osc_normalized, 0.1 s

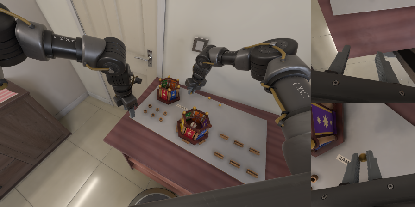R 677 -331 107, 18 1 -98, 8 -100 0, 15. L 495 60 205, -1 0 -100, -87 -50 1, 50. Base. Camera 128 -12 662, 65 -10 -75, -15 -99 0

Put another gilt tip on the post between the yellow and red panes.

[-0.119, 0.057, 0.067, 0.000, 0.000, 0.000, 1.00, 0.000, 0.000, 0.000, 0.000, 0.000, 0.000, 0.09, 0.000, 0.000, 0.000]
